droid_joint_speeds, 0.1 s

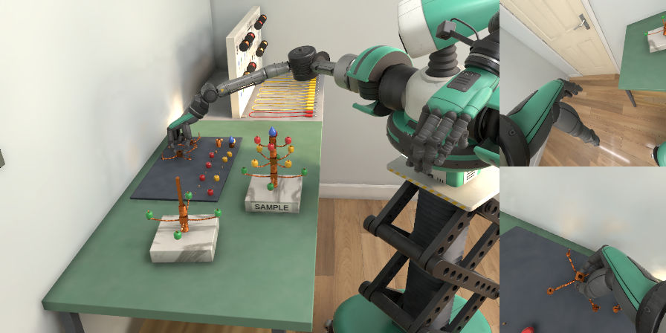R joints 85 89 -88 71 -82 36 -154, 521 -645 861, 22 26 -94, 77 -63 0, 6, tips 15 30 124, 16 59 125, 7 44 71, -10 40 63, -21 39 57. L joints 104 69 -41 121 89 -111 47, 401 268 1187, 0 0 -100, -100 0 0, 96, tips 15 12 123, 21 -106 124, 4 -106 125, -13 -107 122, -28 -104 102. Torso joints 204. Base. Camera 995 698 1537, -43 -77 -47, -86 51 -6

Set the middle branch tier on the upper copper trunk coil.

[0.16, 0.09, 0.24, 0.47, -0.58, 0.37, 0.63, 1.00, 0.000, 0.000, 0.000, 0.000, 0.000, 0.000, 0.000, 0.000, 0.000, 0.000, 0.000, 0.000, 0.000, 0.010, -0.008, 0.00, -0.01, 0.00, 0.00, -0.01, 0.00, 0.00, 0.00, 0.000, 0.000, 0.000, 0.000, 0.000, 0.000, 0.000, 0.000, 0.000, 0.000, 0.000, 0.000, 0.000, 0.000, 0.000, 0.000, 0.000, 0.000, 0.00]
